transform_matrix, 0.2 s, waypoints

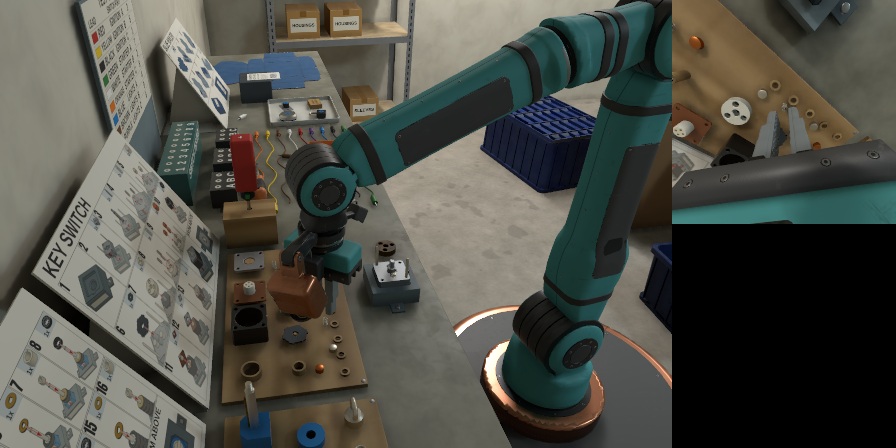R 560 -52 46, 0 0 -100, -63 78 0, 14. Camera 791 529 596, -34 -77 -54, -91 41 -1
matrix: -0.780 -0.626 0.000 0.560 -0.626 0.780 0.003 -0.052 -0.002 0.002 -1.000 0.046; gripper: 0.014

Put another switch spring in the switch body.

matrix: -0.780 -0.626 0.000 0.555 -0.626 0.780 0.003 -0.055 -0.002 0.002 -1.000 0.031
